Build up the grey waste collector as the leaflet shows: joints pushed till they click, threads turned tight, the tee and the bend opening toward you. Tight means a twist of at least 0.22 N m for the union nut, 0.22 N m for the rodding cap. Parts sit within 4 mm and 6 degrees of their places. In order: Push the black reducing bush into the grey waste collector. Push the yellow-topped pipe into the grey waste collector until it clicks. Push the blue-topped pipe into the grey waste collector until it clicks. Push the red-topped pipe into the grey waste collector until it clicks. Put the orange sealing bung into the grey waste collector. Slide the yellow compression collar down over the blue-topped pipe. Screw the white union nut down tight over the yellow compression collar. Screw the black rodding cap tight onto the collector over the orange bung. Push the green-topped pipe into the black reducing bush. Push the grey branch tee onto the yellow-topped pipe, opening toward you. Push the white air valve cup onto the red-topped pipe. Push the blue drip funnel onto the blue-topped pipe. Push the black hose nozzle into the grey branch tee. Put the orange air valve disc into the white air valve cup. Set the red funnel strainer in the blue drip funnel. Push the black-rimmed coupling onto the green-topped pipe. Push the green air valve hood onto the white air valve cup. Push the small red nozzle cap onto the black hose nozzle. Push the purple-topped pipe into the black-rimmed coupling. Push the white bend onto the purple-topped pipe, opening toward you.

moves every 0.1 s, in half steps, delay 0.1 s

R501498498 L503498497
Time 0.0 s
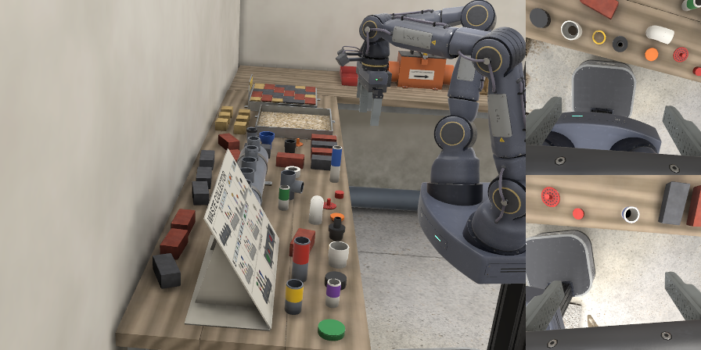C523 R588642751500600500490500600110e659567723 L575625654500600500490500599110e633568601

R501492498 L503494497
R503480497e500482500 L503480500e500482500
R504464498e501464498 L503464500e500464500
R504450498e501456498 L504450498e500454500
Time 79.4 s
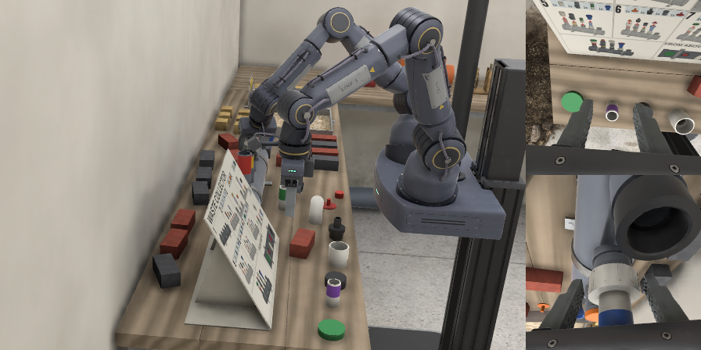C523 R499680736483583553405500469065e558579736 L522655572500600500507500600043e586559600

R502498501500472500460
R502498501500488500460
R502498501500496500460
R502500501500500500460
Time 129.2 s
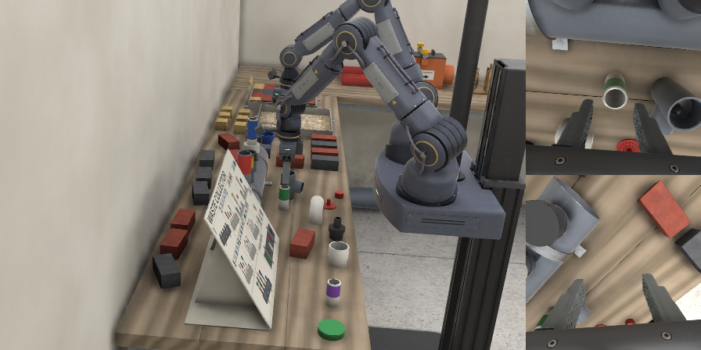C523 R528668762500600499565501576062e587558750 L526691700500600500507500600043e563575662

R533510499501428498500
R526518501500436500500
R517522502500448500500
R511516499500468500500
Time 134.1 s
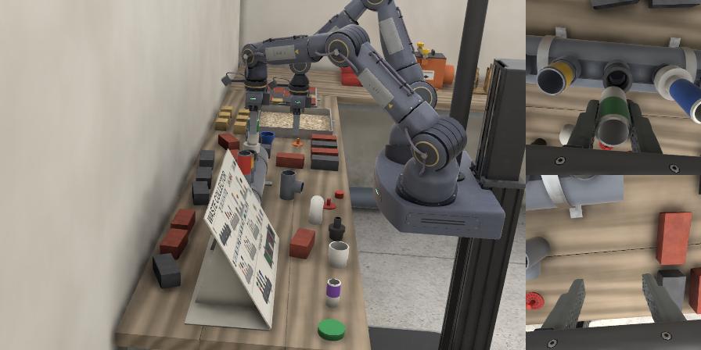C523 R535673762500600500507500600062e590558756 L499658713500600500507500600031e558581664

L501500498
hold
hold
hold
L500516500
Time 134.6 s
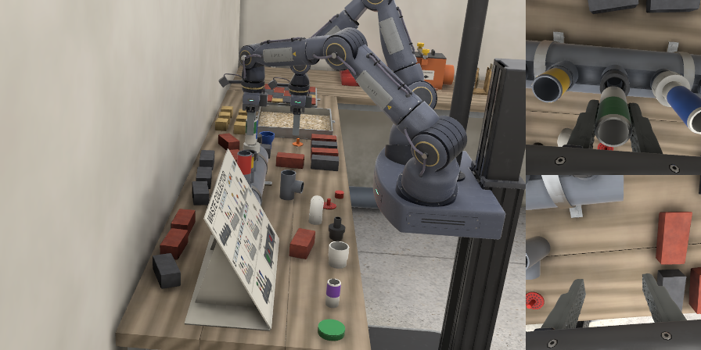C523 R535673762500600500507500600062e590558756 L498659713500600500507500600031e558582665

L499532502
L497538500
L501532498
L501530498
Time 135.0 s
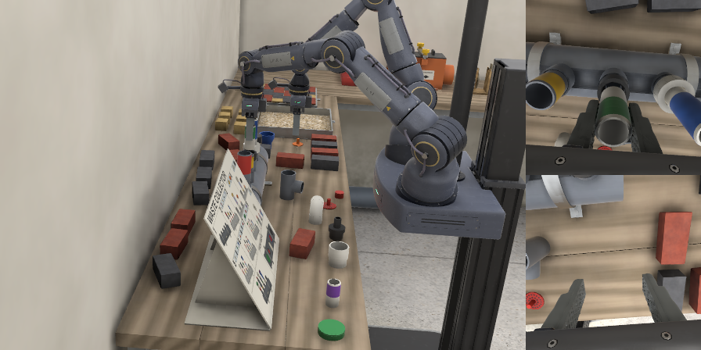C523 R535673762500600500507500600062e590558756 L497664714500600500507500600031e556585666

L501528498
L501526498
L503524497
L503524497
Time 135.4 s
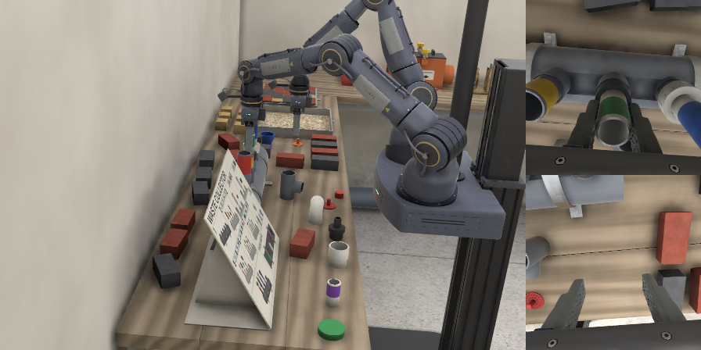C523 R535673762500600500507500600062e590558756 L497671714500600500507500600031e555587667

L501528498
L501538498
L501546498
L503548497
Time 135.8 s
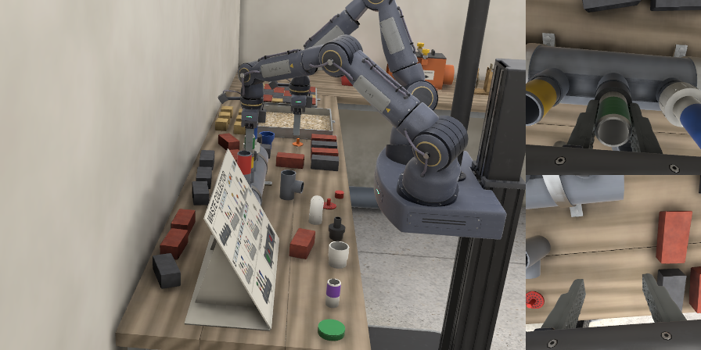C523 R536672762500600500507500600062e590558756 L497672714499600500507500600031e555588667

L500542497
R497500500 L500524497
L500506497500500500513
L501500498
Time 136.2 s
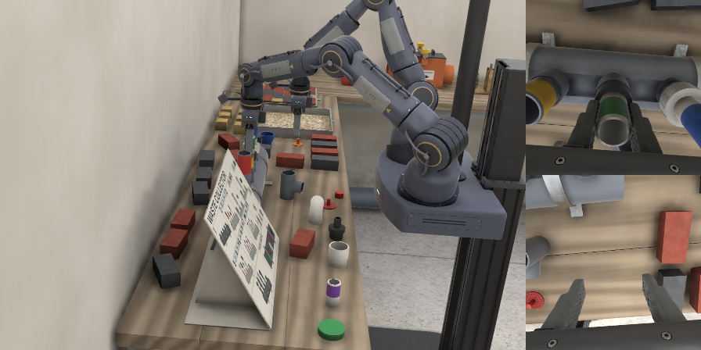C523 R535673762500600500507500600062e590558756 L497672714500600500507500600031e555588667

hold
hold
hold
hold
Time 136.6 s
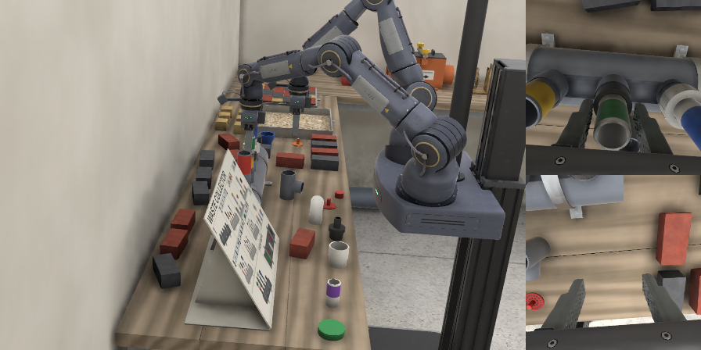C523 R535673762500600500507500600062e590558756 L497673714500600500507500600044e555587667

hold
hold
L503472497
L503442497
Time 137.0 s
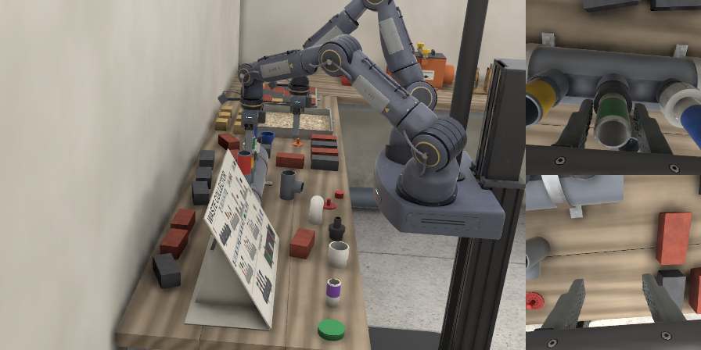C523 R535673762500600500507500600062e590558756 L497672714500600500507500600044e555587667

L505416494
R501500493 L513410482500500500503
R496508462502504501500 L528424456
R491516425502510501500 L546450426500500500504
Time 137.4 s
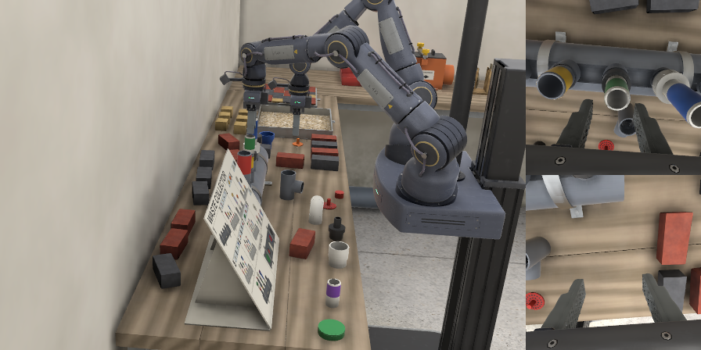C523 R535673761500600500507500600062e590558756 L499655712499600500507500600044e558581664

R485522399500516500500 L558484407
R484528388500522500500 L565510402
R484536382500524500500 L566530401
R484540385500522500500e448518420 L567540399498500499505
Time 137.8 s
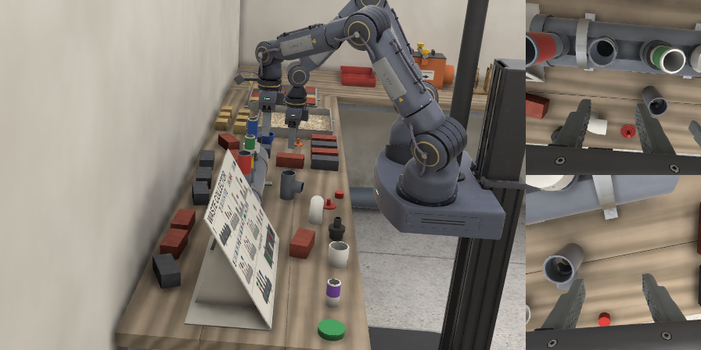C523 R532679739500600500520500598062e583559746 L511653693499600500507500600048e568566650

R489542410499518502500 L565544402
R492544434499512502500 L565548402
R495528466499506502500 L565548405
R498510487 L565548405501500498505
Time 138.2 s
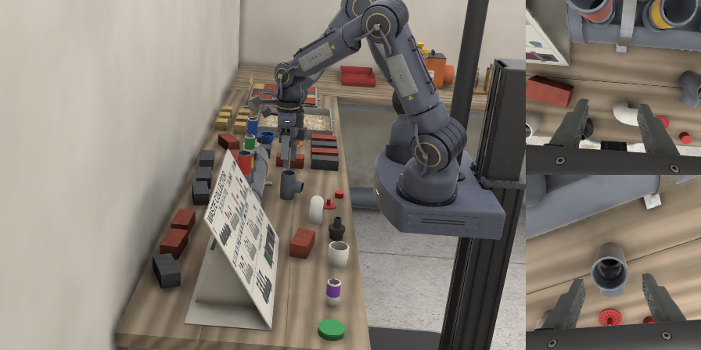C523 R529688722500600500531500595062e573564732 L524663672499600500507500600053e576558637

L565546405
L564546407
L563548404
L562548405497500500504
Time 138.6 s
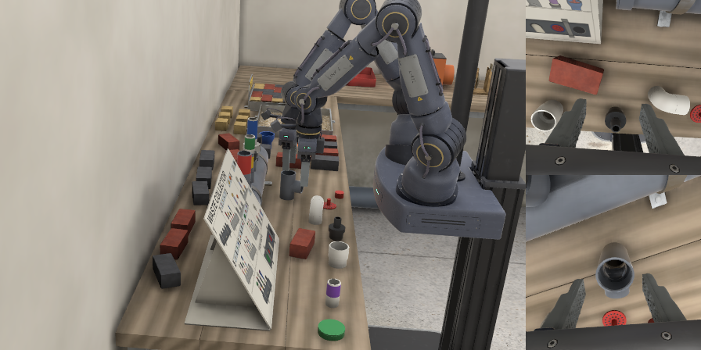C523 R529688722500600500532500595062e572565731 L538673652500600501507499600058e581555625

L562548408
L561550410
L561554410
L558560413500500500503
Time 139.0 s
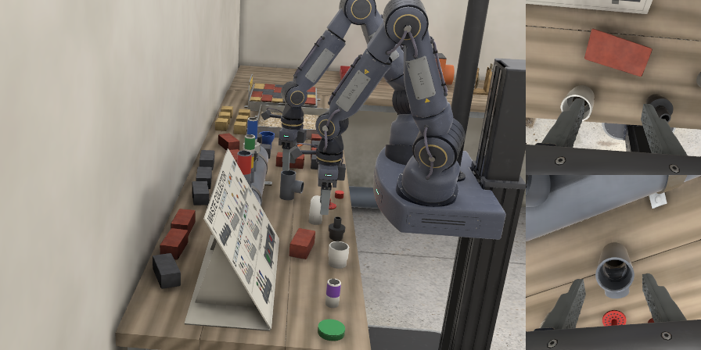C523 R529688722500600500531500595062e572565731 L550684632500600500507500600062e583555618

L547558432
L535552451
L518532476
L507510492
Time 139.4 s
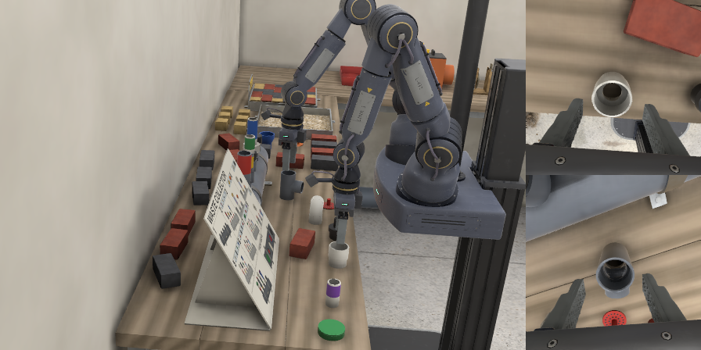C523 R529688721500600500531500595062e572565731 L559696619500600501507499600065e576560614

hold
hold
hold
hold
hold
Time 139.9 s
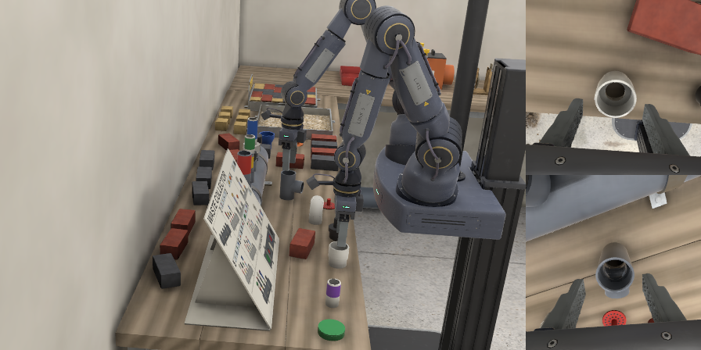C523 R529688721500600500531500595062e572565731 L559696619500600500507500600065e574561614

R503500503 L500500503
hold
hold
R500498500
hold
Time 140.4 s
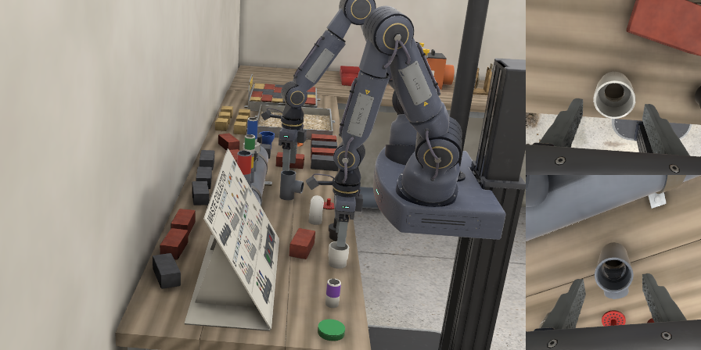C523 R529688722500600500531500595062e572565731 L559696619500600500507500600065e574561614

R502510501
R502532501
R502550501
R502556501
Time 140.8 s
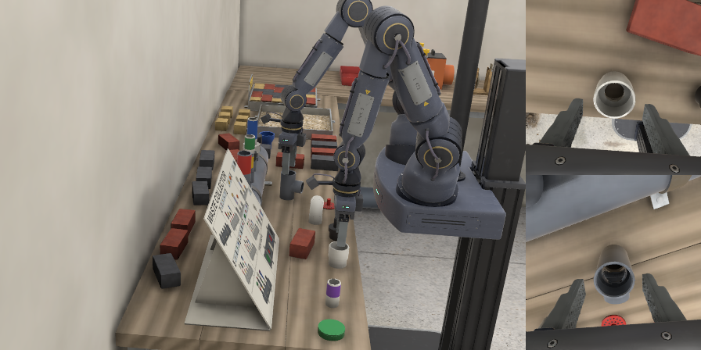C523 R529693722500600500531500595062e570566731 L559696619500600500507500600065e574561614

R503554500
R503548500
R502534501
R502516501
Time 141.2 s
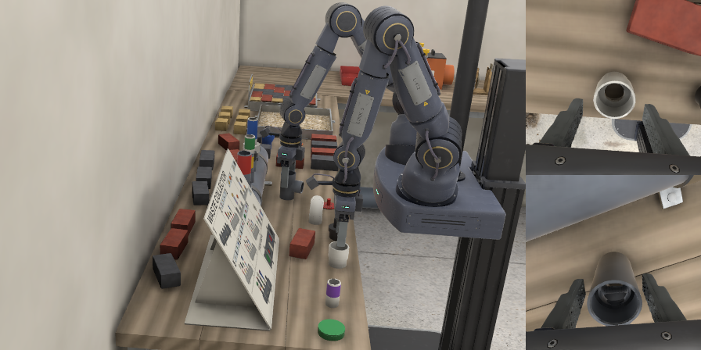C523 R529704722500600500531500595062e562573729 L559696619500600500507500600065e574561614

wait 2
R503498500500500500460
R503500500500500500460
R502500501500500500460
hold
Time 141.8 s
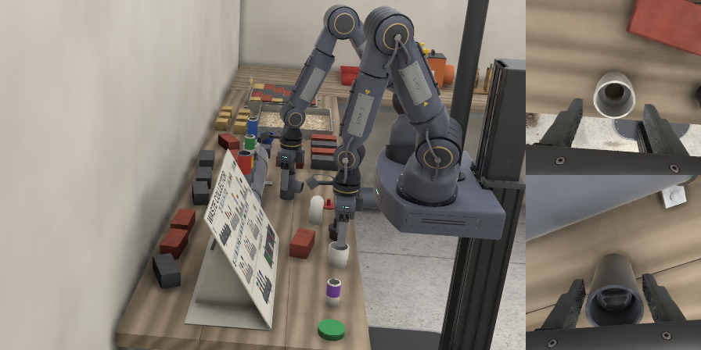C523 R529705722500600500531500595062e561575728 L559696619500600500507500600065e574561614

hold
R501498498500500500460
R501498498500500500490
R503498500500500500490
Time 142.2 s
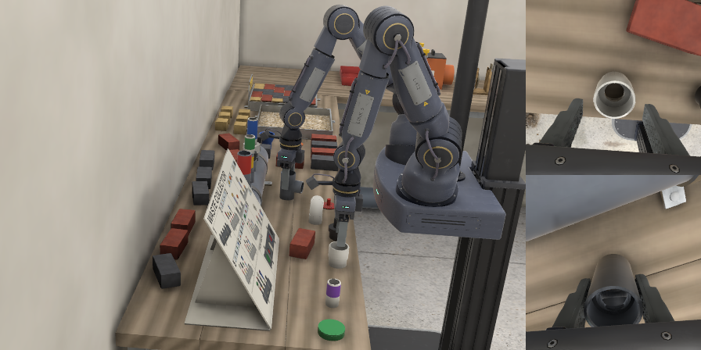C523 R529705722500600500531500595047e561575728 L559696619500600500507500600065e574561614

R502498501500500500490
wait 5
R503468500
R503434500
R497400497500496500500
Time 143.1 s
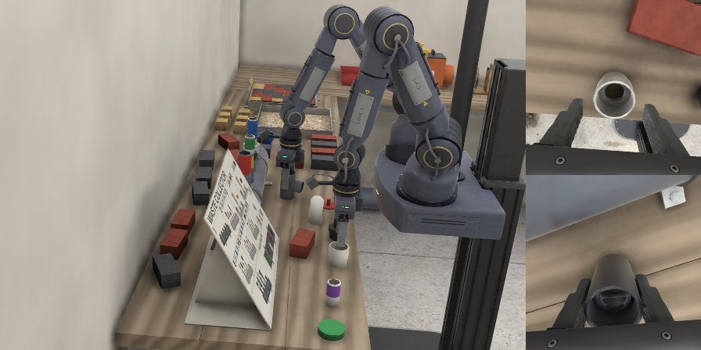C523 R529703722500600500531500595047e562574729 L559696619500600500507500600065e574561614

R492384493500492500500
R480374483500488500500
R471378472500486500500
R456390459500486500500
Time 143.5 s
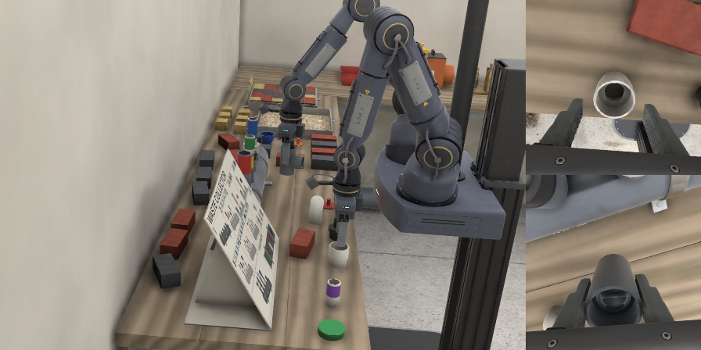C523 R527680720500600500526500596047e576562732 L559696619500600500507500600065e574561614

R444400448500486500500
R432414435500484500500
R426432430500486500500
R420442424500486500500
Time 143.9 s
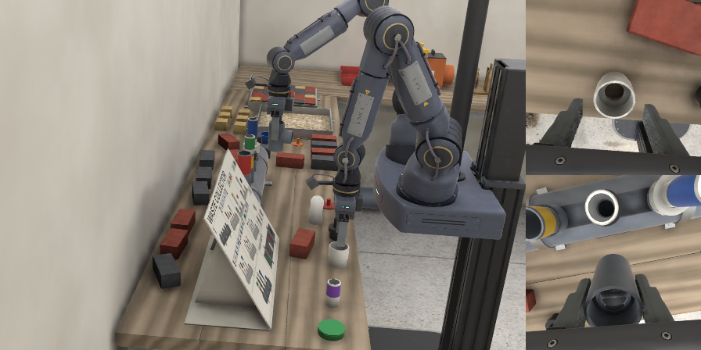C523 R515659709500600500516500599047e579560730 L559696619500600500507500600065e574561614

R420452424500488500500
R434478436499490502500
R453502456
R476506479499498502500
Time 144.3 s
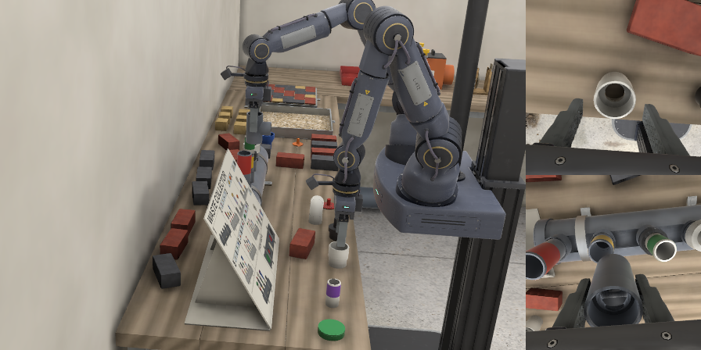C523 R499650694501600500507500600047e569568720 L559696619500600500507500600065e574561614

hold
hold
hold
hold
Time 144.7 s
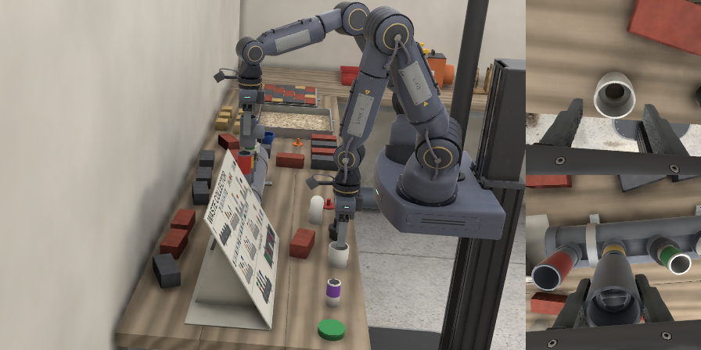C523 R496650691500600500506500600047e566571718 L559696619500600500507500600065e574561614

hold
R502516501 L500516503
R502532501 L499536504
R500536503 L500546503
R502530501 L502546501
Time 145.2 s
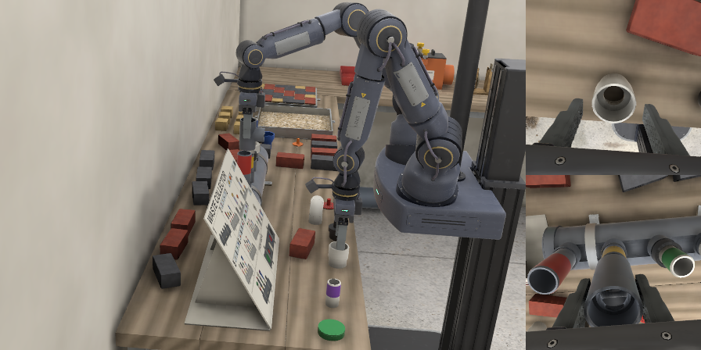C523 R496654691500600500506500600047e566572718 L559700619500600500507500600065e569564616

R504528501 L503542500
R503528500 L502536501
R502526501 L502520501
R502522501
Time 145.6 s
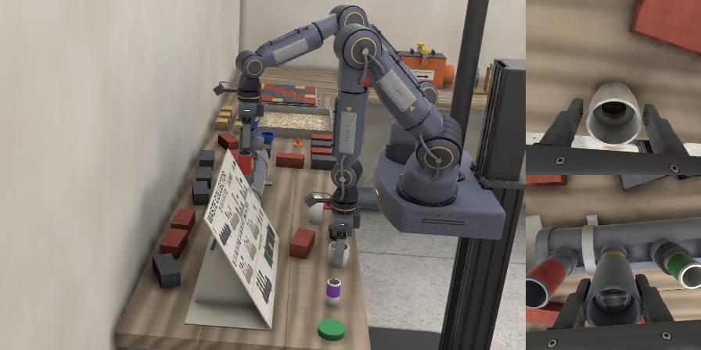C523 R496661691500600500506500600047e564573718 L559709619500600500507500600065e557572620

R502522501
R502528501
R502536501
R502544501
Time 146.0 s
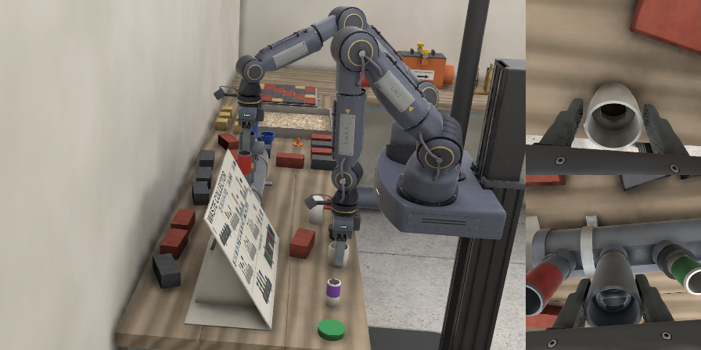C523 R496663691499600500506500600047e563574717 L559710619499600500507500600065e556573621

R502546501
R503542503
R502520501
R502502501500500497512 L499500502500500500460
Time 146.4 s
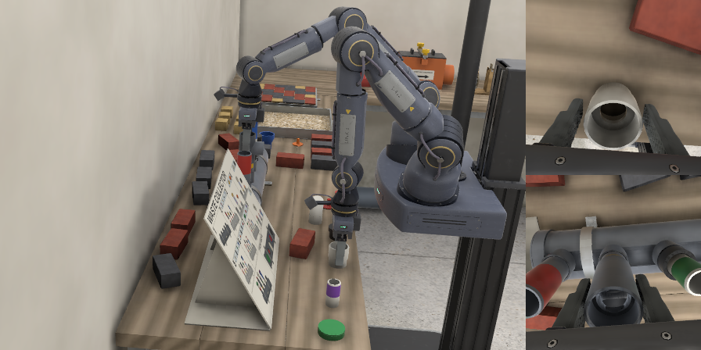C523 R496664691499600500506500600047e563575717 L559710619499600500507500600065e556574621

R502498501 L499498502500500500460
R502496501 L502498501500500500460
hold
R504496501500500500500 L504498501500500500460
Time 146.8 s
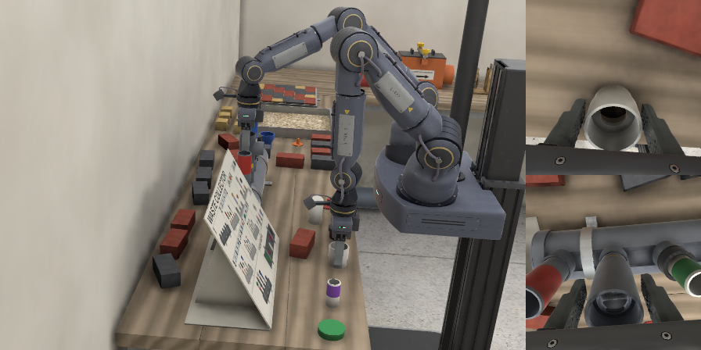C523 R495664691500600500506500600059e563575717 L559710619500600500507500600052e557573620

L503498500500500500490
R504498501 L503498500500500500490
L502498501500500500490
hold
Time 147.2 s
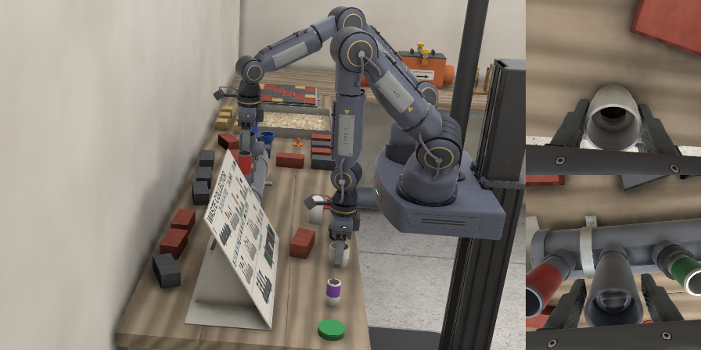C523 R496664691500600500506500600059e563574717 L559710619500600500507500600052e556573620

hold
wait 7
R502468501 L503472500
R502436501 L502440501
R505406504 L498410506
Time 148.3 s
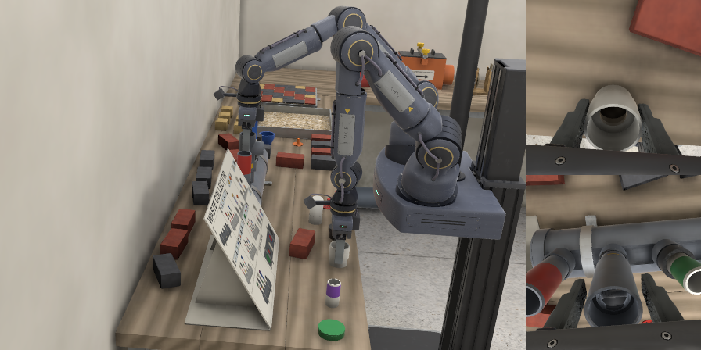C523 R495662691500600500506500600059e564574718 L559709619500600500507500600052e559571619

R506396511 L491394511
R507394538 L480388520
R510404567500502500503 L465388531
R512442601 L450398541
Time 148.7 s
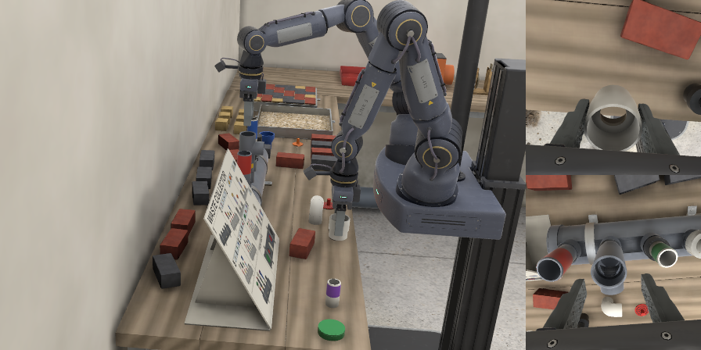C523 R496641694499600500506500600059e569568721 L557688621500600500507500600052e584556612

R515482622 L437406551
R517520629 L427418558
R518538628 L422428562
R519550623 L418438566
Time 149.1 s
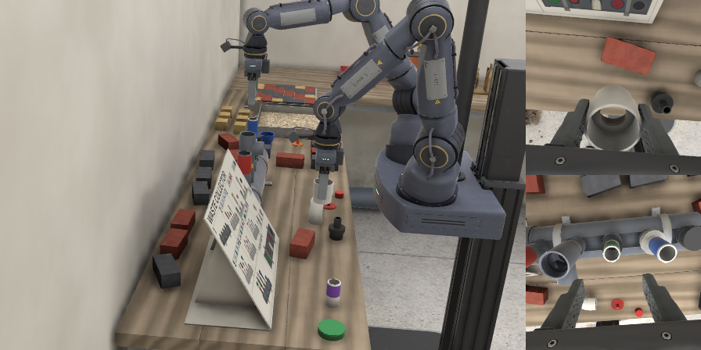C523 R499635718499600500507500600062e575563733 L544668631500600500507500600052e595552611

R518552619 L415446566
R516554618 L414450568
R516554621500500500504 L412454569
R518554619 L412456569
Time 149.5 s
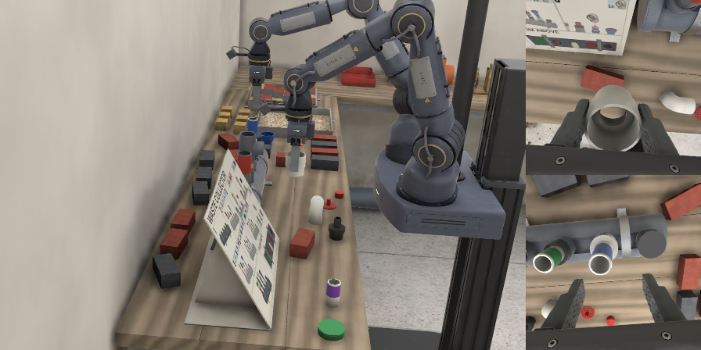C523 R502646743500600500507500600062e577563745 L526656645500600500507500600052e586554618

R516554618500500500505 L412458569
R516554618 L409460570
R516554618503500500506 L414468568
R516554618 L427486556
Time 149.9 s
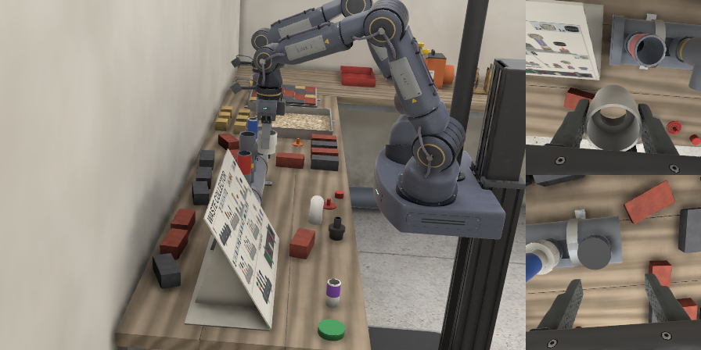C523 R505658769500600499507501600067e575567755 L506647659501600500507500600052e573559629

R516556618500500500500 L447502539
R518554619 L473506519
R517554617
R517556617 L501498498
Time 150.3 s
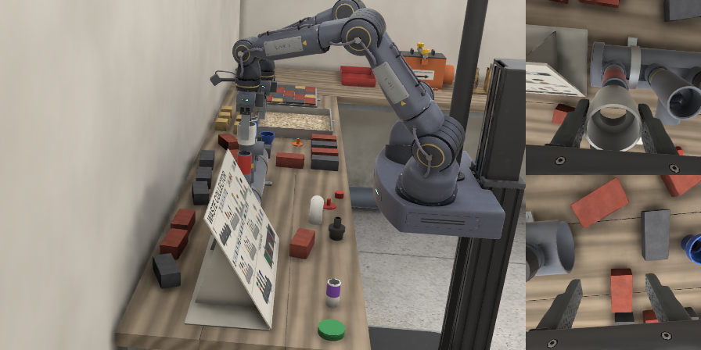C523 R507670794500600499507501600068e571575766 L495646669500600500507500600052e564566637

R516558615502500501503
R514560611
R514564605
R514564587
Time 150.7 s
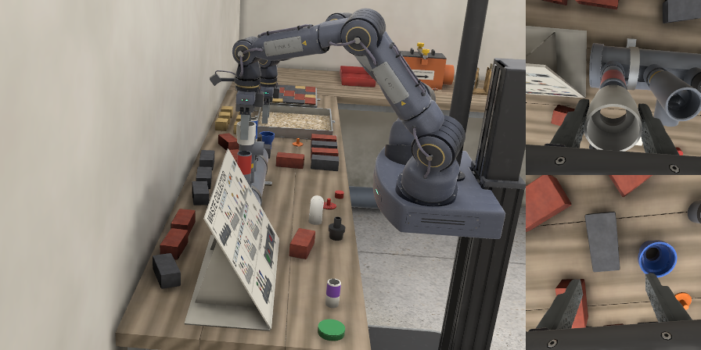C523 R510683819500600499507501600069e568589778 L494646669500600500507500600052e564566637

R511558560
R505534531
hold
R501498498
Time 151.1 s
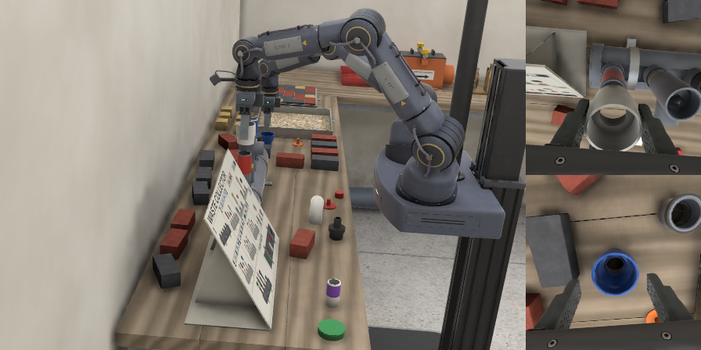C523 R512695833500600499507501600071e566603786 L494646669500600500507500600052e564566637

hold
hold
hold
R503496497 L503498497
R502496494
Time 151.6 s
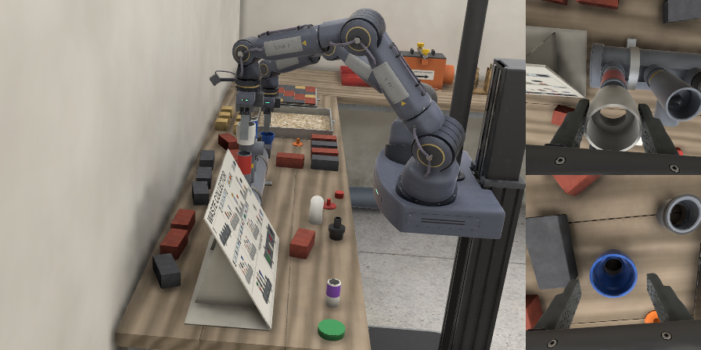C523 R512695833499600500507500600071e566603786 L494646669500600500507500600052e564566637

R501496496 L501498496
hold
hold
hold
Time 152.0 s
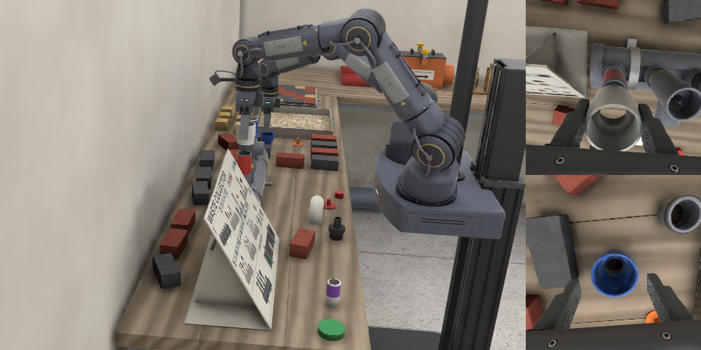C523 R512695833499600500507500600071e566603786 L494646668500600500507500600052e564566637

R503520500 L501516498
R504544501 L500534500
R503556500 L500538500
R501546498 L501530498
